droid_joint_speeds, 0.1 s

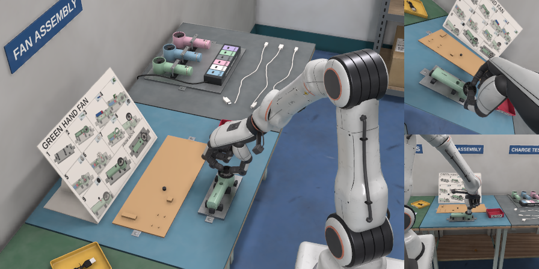R joints 55 11 128 56 34 -111, 430 -328 851, 0 -1 -100, 99 -12 0, 5, tips 25 47 153, 26 85 154, 9 62 105, -14 57 94, -30 56 84. Torso joints 467. Base. Camera 152 858 2018, 22 -73 -64, -96 -26 -2

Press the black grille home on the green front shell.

[0.00, 0.08, 0.01, 0.15, -0.04, -0.16, 0.93, 0.000, 0.000, 0.000, 0.001, 0.005, 0.013, 0.000, 0.000, 0.000, 0.000, 0.000, 0.000, 0.000, 0.000, 0.000, -0.001, 0.000, 0.000, 0.00]
